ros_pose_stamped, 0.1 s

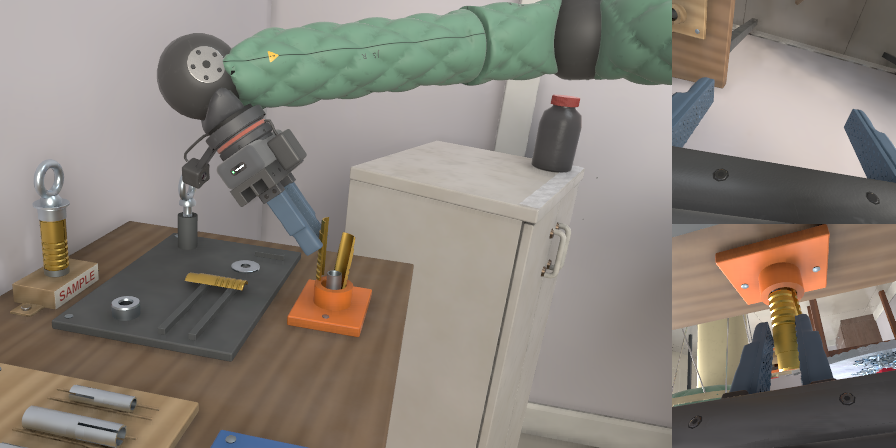R 645 -466 77, -64 2 -77, -3 -100 0, 20. L 867 189 238, 0 0 -100, 0 100 0, 110. Base. Camera 544 116 302, 12 -94 -33, -98 -16 9
right_pose: {position: {x: 0.6451, y: -0.4657, z: 0.0767}, orientation: {x: -0.940, y: 0.014, z: 0.340, w: 0.007}}
right_gripper: {position: 0.0203}
left_pose: {position: {x: 0.8670, y: 0.1894, z: 0.2381}, orientation: {x: 0.000, y: -1.000, z: -0.001, w: 0.001}}
left_gripper: {position: 0.1100}
base: {forward: 0.0000, left: 0.0000, turn_left: 0.000}

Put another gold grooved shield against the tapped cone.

right_pose: {position: {x: 0.6397, y: -0.4660, z: 0.0746}, orientation: {x: -0.936, y: 0.012, z: 0.351, w: 0.012}}
right_gripper: {position: 0.0154}
left_pose: {position: {x: 0.8671, y: 0.1893, z: 0.2378}, orientation: {x: 0.000, y: -1.000, z: -0.001, w: 0.001}}
